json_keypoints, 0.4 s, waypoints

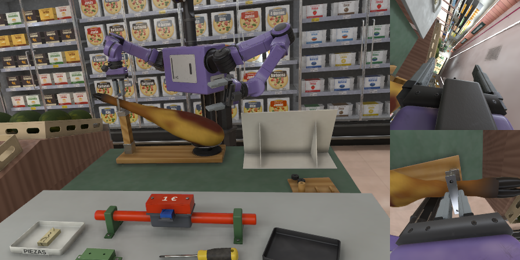R 469 -101 1145, 0 0 -100, 58 -82 0, 19. L 390 439 1152, 95 -31 -3, 13 32 94, 94. Base. Camera 1244 1258 1383, -65 -70 -29, -71 70 -9
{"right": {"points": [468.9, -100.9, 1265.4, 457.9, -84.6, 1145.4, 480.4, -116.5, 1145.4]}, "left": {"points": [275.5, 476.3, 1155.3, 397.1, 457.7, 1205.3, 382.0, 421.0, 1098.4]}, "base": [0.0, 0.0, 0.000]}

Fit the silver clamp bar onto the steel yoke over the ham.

{"right": {"points": [469.0, -101.4, 1258.0, 463.4, -92.6, 1138.0, 475.1, -109.2, 1138.0]}, "left": {"points": [275.6, 476.4, 1155.1, 397.2, 457.8, 1205.2, 382.1, 421.1, 1098.3]}}
